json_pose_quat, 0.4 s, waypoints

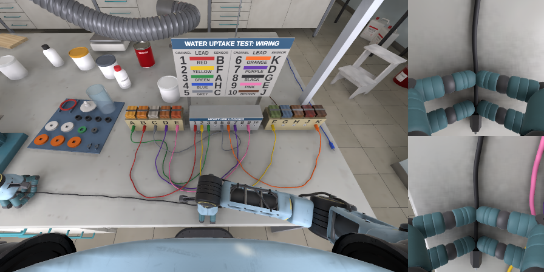R 239 -12 -9, 1 0 -100, 100 -4 1, 0, tips 19 -6 107, 19 7 107, -19 8 107, -19 -9 107. L 285 676 -10, 0 0 -100, -100 2 0, 0, tips 19 6 107, 19 -7 107, -19 -9 107, -19 9 107. Base. Head 0 56. Camera 121 1 644, 56 0 -83, 0 -100 0
{"right": {"position": [0.239, -0.012, -0.009], "rotation": [0.002, 0.719, 0.695, 0.004], "gripper": 0.000, "thumb": [0.019, -0.006, 0.107], "index": [0.019, 0.007, 0.107], "middle": [-0.019, 0.008, 0.107], "ring": [-0.019, -0.009, 0.107]}, "left": {"position": [0.285, 0.676, -0.010], "rotation": [0.001, -0.702, 0.713, -0.002], "gripper": 0.000, "thumb": [0.019, 0.006, 0.107], "index": [0.019, -0.007, 0.107], "middle": [-0.019, -0.009, 0.107], "ring": [-0.019, 0.009, 0.107]}, "base": [0.000, 0.000, 0.000], "head": [0.001, 0.981]}

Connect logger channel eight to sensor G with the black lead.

{"right": {"position": [0.242, -0.011, 0.001], "rotation": [0.003, 0.720, 0.694, 0.002], "thumb": [0.019, -0.002, 0.105], "index": [0.019, 0.000, 0.103], "middle": [-0.019, 0.002, 0.103], "ring": [-0.019, -0.002, 0.103]}, "left": {"position": [0.285, 0.675, 0.000], "rotation": [0.001, -0.696, 0.718, 0.000], "thumb": [0.019, 0.002, 0.105], "index": [0.019, 0.000, 0.103], "middle": [-0.019, -0.003, 0.104], "ring": [-0.019, 0.003, 0.104]}, "head": [0.003, 0.979]}
